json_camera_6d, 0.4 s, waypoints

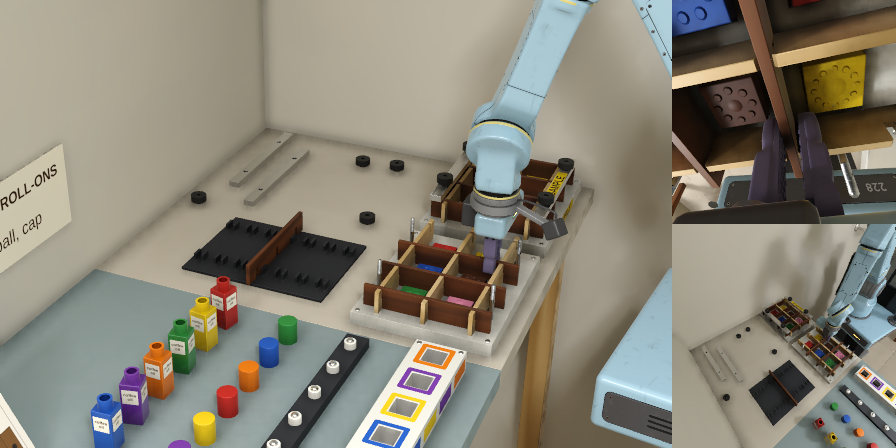R 218 55 1582, -1 88 48, 40 -44 81, 10. Camera 855, 1 -88 -48
{"arm": {"position": [0.218, 0.055, 1.582], "rotation": [-0.918, -0.196, 0.343, 0.396, -0.440, 0.806], "gripper": 0.010}}

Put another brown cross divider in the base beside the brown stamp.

{"arm": {"position": [0.217, 0.049, 1.577], "rotation": [-0.919, -0.197, 0.341, 0.394, -0.441, 0.807], "gripper": 0.018}}
